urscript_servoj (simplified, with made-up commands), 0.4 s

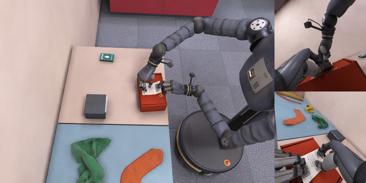R joints 54 40 -62 88 75 -50 3, 587 -108 91, -10 24 -97, 78 62 7, 20, tips 16 29 124, 24 64 125, 6 63 125, -10 40 66, -22 39 60. L joints 20 1 -72 85 -81 -68 102, 514 -111 97, 88 -13 -46, -47 -10 -87, 0, tips 14 -39 124, 24 -51 125, 6 -53 124, -10 -42 58, -21 -41 52. Torso joints 719. Base. Camera 724 520 1134, -7 -50 -86, -100 3 6
right: servoj([0.9362, 0.6912, -1.0879, 1.5408, 1.3022, -0.8675, 0.0600])
right: rq_move(203)
right: set_thumb([0.016, 0.029, 0.124])
right: set_index([0.024, 0.064, 0.125])
right: set_middle([0.006, 0.063, 0.125])
right: set_ring([-0.010, 0.040, 0.066])
right: set_little([-0.022, 0.039, 0.060])
left: servoj([0.3419, 0.0123, -1.2508, 1.4768, -1.4124, -1.1931, 1.7855])
left: rq_move(255)
left: set_thumb([0.014, -0.039, 0.124])
left: set_index([0.024, -0.051, 0.125])
left: set_middle([0.006, -0.053, 0.124])
left: set_ring([-0.010, -0.042, 0.058])
left: set_little([-0.021, -0.041, 0.052])
set_torso([0.719])
set_base([0.000, 0.000, 0.0000])

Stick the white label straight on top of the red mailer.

right: servoj([0.9283, 0.6874, -1.0924, 1.5313, 1.2992, -0.8612, 0.0527])
right: rq_move(202)
right: set_thumb([0.014, 0.029, 0.125])
right: set_middle([0.006, 0.064, 0.125])
right: set_ring([-0.010, 0.040, 0.067])
right: set_little([-0.021, 0.039, 0.060])
left: servoj([0.3198, 0.0111, -1.2125, 1.5793, -1.2714, -1.1673, 1.5622])
left: rq_move(241)
left: set_thumb([0.014, -0.036, 0.124])
left: set_index([0.024, -0.056, 0.125])
left: set_middle([0.006, -0.058, 0.124])
left: set_ring([-0.010, -0.041, 0.058])
set_base([0.000, 0.000, 0.0002])
